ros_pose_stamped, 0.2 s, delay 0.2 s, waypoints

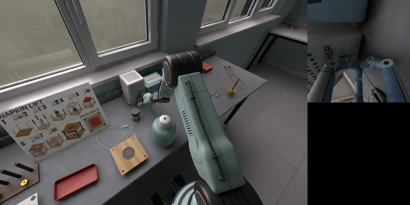R 617 -118 33, 69 28 -67, -72 35 -60, 1, tips 0 -5 130, 9 5 134, -9 5 133. Base. Camera 40 165 720, 56 -39 -74, -57 -82 0
pose: {position: {x: 0.6170, y: -0.1178, z: 0.0329}, orientation: {x: -0.560, y: 0.721, z: -0.109, w: 0.392}}
gripper: {position: 0.0011}
thumb: {thumb_x: 0.0000, thumb_y: -0.0051, thumb_z: 0.1304}
index: {index_x: 0.0090, index_y: 0.0047, index_z: 0.1337}
middle: {middle_x: -0.0090, middle_y: 0.0050, middle_z: 0.1332}
base: {forward: 0.0000, left: 0.0000, turn_left: 0.000}

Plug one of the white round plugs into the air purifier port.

pose: {position: {x: 0.6239, y: -0.1182, z: 0.0328}, orientation: {x: -0.560, y: 0.721, z: -0.110, w: 0.392}}
gripper: {position: 0.0000}
thumb: {thumb_x: 0.0000, thumb_y: 0.0004, thumb_z: 0.1269}
index: {index_x: -0.0055, index_y: -0.0032, index_z: 0.1217}
middle: {middle_x: 0.0050, middle_y: -0.0030, middle_z: 0.1222}
base: {forward: 0.0000, left: 0.0003, turn_left: 0.000}
